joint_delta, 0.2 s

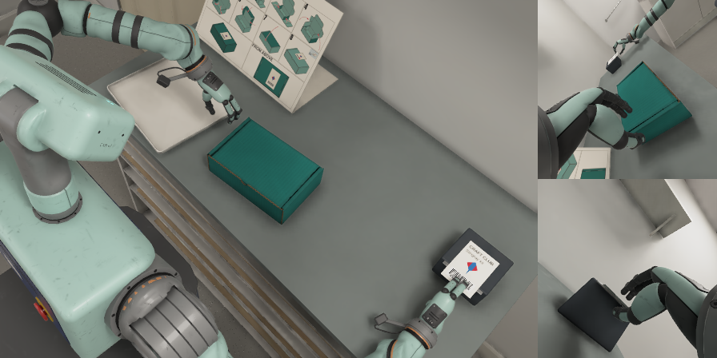R joints 8 33 13 77 -23 22 44, 561 -487 75, 88 -1 -47, 47 -1 88, 24, tips 13 22 104, 18 58 105, 3 58 105. L joints 68 70 -68 107 119 -50 -20, 477 157 136, 3 -8 -100, -28 95 -9, 40, tips 13 -13 104, 18 -65 105, 3 -66 105. Torso joints 250. Base. Camera -15 -462 1110, 39 36 -85, 72 -69 4

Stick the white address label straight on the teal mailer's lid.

R520502495480499499498501t500499500i500500500m500500500 L500500500500500500500499t500499500i500500500m500500500 B500500500
